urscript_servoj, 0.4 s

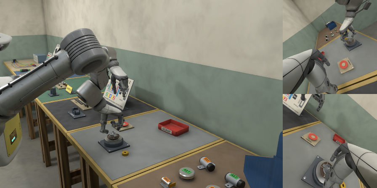R joints 120 38 -105 113 -108 51 -89, 516 46 66, 0 0 -100, 94 35 0, 26, tips 15 22 122, 17 80 124, 7 47 80, -11 43 71. L joints 53 80 -28 113 108 -73 -14, 585 323 158, 1 -2 -100, -50 87 -2, 44, tips 12 -9 134, 16 -93 135, 7 -47 80, -10 -43 71. Torso joints 566. Base. Camera 421 -1002 556, 20 93 -29, 98 -22 -1
servoj([2.0960, 0.6610, -1.8257, 1.9739, -1.8855, 0.8949, -1.5572]) # right
rq_move(192) # right
set_thumb([0.015, 0.022, 0.122]) # right
set_index([0.017, 0.080, 0.124]) # right
set_middle([0.007, 0.047, 0.080]) # right
set_ring([-0.011, 0.043, 0.071]) # right
servoj([0.9306, 1.4007, -0.4864, 1.9681, 1.8900, -1.2789, -0.2434]) # left
rq_move(146) # left
set_thumb([0.012, -0.009, 0.134]) # left
set_index([0.016, -0.093, 0.135]) # left
set_middle([0.007, -0.047, 0.080]) # left
set_ring([-0.010, -0.043, 0.071]) # left
set_torso([0.566])
set_base([0.000, 0.000, 0.0000])

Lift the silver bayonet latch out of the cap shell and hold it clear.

servoj([2.0876, 0.6553, -1.8275, 1.9782, -1.9036, 0.8957, -1.5413]) # right
rq_move(191) # right
set_index([0.016, 0.079, 0.124]) # right
set_ring([-0.011, 0.043, 0.072]) # right
servoj([0.9297, 1.4013, -0.4857, 1.9680, 1.8909, -1.2783, -0.2442]) # left
set_index([0.016, -0.092, 0.135]) # left
set_middle([0.007, -0.047, 0.081]) # left
set_base([0.000, 0.000, 0.0002])
